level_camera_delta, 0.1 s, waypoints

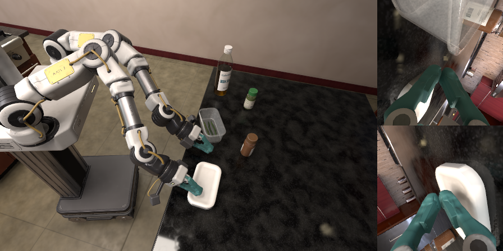R 45 575 242, 80 50 -33, -46 87 19, 0. L 89 574 392, 80 50 -33, 46 -87 -19, 0. Camera 617, 3 76 65, 100 -3 0

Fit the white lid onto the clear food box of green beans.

R490499457500500500500 L500500500500499500500
